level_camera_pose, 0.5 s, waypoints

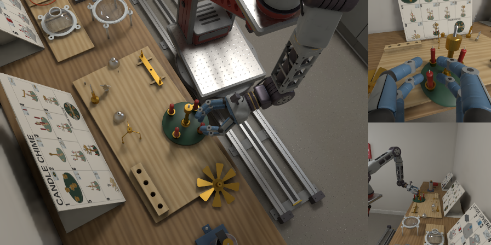R 135 1049 449, -88 36 -32, -33 2 94, 25, tips 18 -20 147, 18 20 147, -18 21 147, -18 -20 146. Base. Camera 1143, 7 92 39, 100 -7 0
R534762362412536468467502594025t500500500i500500500m500500500r500500500 B500500500

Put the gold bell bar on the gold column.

R531743365423546456450500587030t500498500i500502500m500502500r500498500
